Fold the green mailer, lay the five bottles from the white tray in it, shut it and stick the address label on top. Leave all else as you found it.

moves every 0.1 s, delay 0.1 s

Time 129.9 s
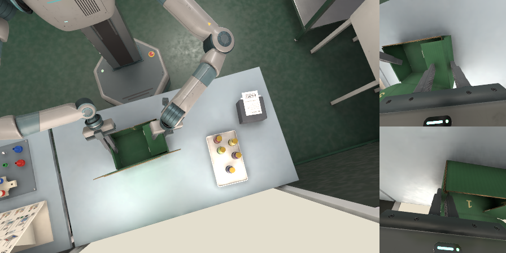C581 R409771259522574437595499532009e320687279 L463763278474594478591532527047e527705363

L500515501487498484491
L501515501485497483500
L502516501482496483492
L503516502480496483500
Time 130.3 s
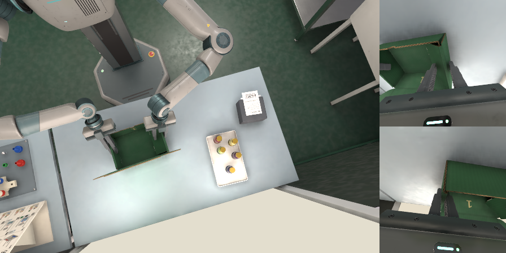C581 R409771259522574437595500532009e320687279 L463769278494592461595517526031e527709365

L503516502479496483490
L504514502480494482492
L503513502482493482500
L503508501488494487500
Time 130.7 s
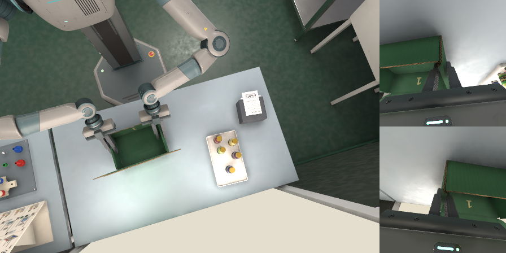C581 R409771259522574437595499532009e320687279 L465774278516579441595504530023e523718367

L502502501494497493477
L504499502
L505499503
L503499502
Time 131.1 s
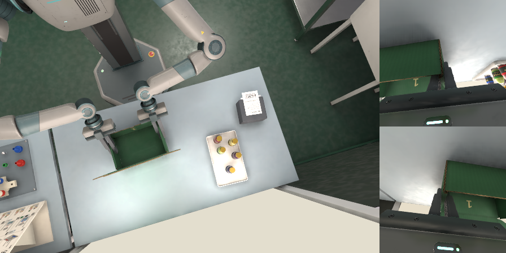C581 R409771259522574437595500532009e320687279 L466775279522575437595500532009e522720367

hold
hold
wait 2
R499500500500500500521
hold
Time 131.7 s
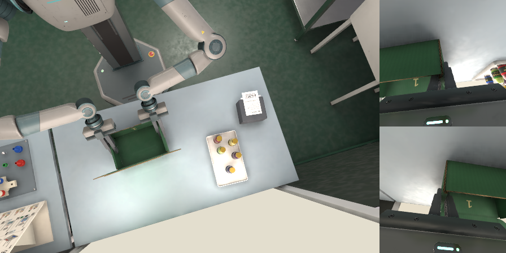C581 R409771259522574437595499532010e320687279 L466775279522575437595499532008e522720368

hold
hold
R500492500506500503500e499491498 L500499501
R500480499517500507500e494486498
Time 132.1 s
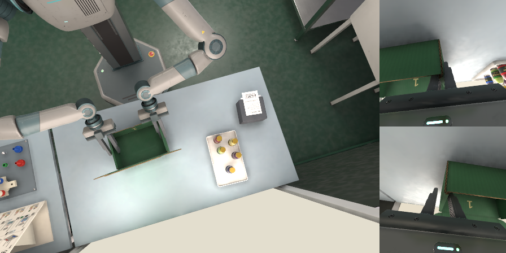C581 R409771259521576438595500532030e320687279 L467775279522575437595499532008e523720368

R501469497527500510500e493487499
R502462498533500511500e499484498
R511464503534500510492
R528468508531499507500
